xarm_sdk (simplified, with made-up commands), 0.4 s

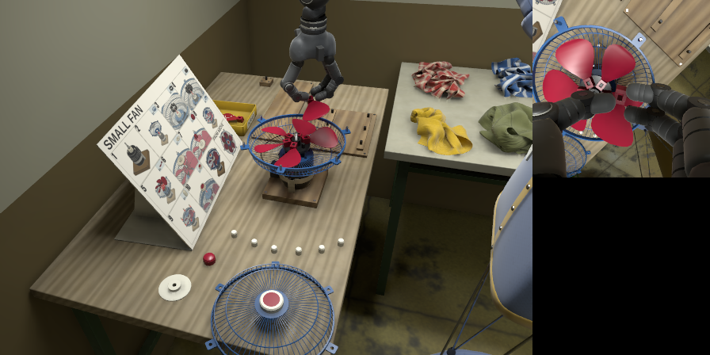R 644 -171 236, 1 -2 -100, -73 -68 0, 10, tips 0 -18 159, 15 15 160, -15 15 160. Base. Camera 316 779 782, 35 -70 -62, -91 -41 -4
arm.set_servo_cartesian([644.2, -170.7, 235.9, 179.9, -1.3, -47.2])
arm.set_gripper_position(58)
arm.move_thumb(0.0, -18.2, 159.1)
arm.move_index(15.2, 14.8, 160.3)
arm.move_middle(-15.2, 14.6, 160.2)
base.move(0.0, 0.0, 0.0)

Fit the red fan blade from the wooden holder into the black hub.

arm.set_servo_cartesian([635.6, -104.8, 202.4, 179.9, -2.2, -15.4])
arm.set_gripper_position(0)
arm.move_thumb(0.0, -8.7, 153.5)
arm.move_index(15.2, 6.8, 156.3)
arm.move_middle(-15.2, 7.7, 156.3)
